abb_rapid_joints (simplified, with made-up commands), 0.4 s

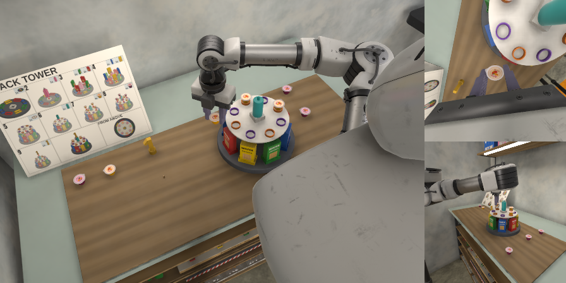R joints 51 101 -82 114 -77 93 114, 678 55 161, 0 0 -100, -77 -64 0, 35. Torso joints 604. Base. Camera 82 297 862, 58 -22 -78, -42 -91 -6
MoveAbsJ [51.2,101.1,-81.9,113.9,-76.7,92.6,114.2], v10, fine, tool0;
g_MoveTo 34.8;
Set_torso [603.8];
Set_base [0.0,0.0,0.0];

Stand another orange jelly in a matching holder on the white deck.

MoveAbsJ [60.7,101.3,-78.7,119.7,-74.4,94.0,111.0], v200, fine, tool0;
g_MoveTo 31.1;
